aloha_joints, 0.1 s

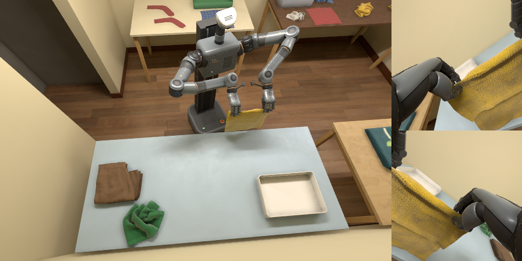R joints 82 64 -79 139 33 -98 107, 532 -89 292, 37 -9 -93, 89 -24 38, 3, tips 16 40 122, 25 59 124, 6 61 124, -13 55 121. L joints 106 82 -110 133 29 -45 95, 584 103 294, 36 -9 -93, -90 23 -37, 2, tips 19 -40 122, 25 -59 124, 6 -59 123, -13 -55 121. Torso joints 647. Base. Camera 1063 -585 1329, -43 17 -88, 38 93 0
[1.858, 1.427, -1.925, 2.321, 0.506, -0.785, 1.650, 0.02, 0.019, -0.040, 0.122, 0.025, -0.059, 0.124, 0.006, -0.059, 0.123, -0.013, -0.055, 0.121, 1.427, 1.121, -1.379, 2.425, 0.574, -1.718, 1.866, 0.04, 0.016, 0.040, 0.122, 0.025, 0.059, 0.124, 0.006, 0.061, 0.124, -0.013, 0.055, 0.121, 0.647, 0.000, 0.000, 0.000]

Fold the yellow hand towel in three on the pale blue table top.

[1.843, 1.447, -1.928, 2.315, 0.491, -0.730, 1.622, 0.00, 0.019, -0.048, 0.118, 0.024, -0.052, 0.122, 0.006, -0.057, 0.122, -0.014, -0.056, 0.121, 1.430, 1.082, -1.380, 2.428, 0.595, -1.790, 1.906, 0.00, 0.019, 0.049, 0.119, 0.024, 0.051, 0.121, 0.006, 0.057, 0.123, -0.014, 0.056, 0.121, 0.647, 0.000, 0.000, 0.000]
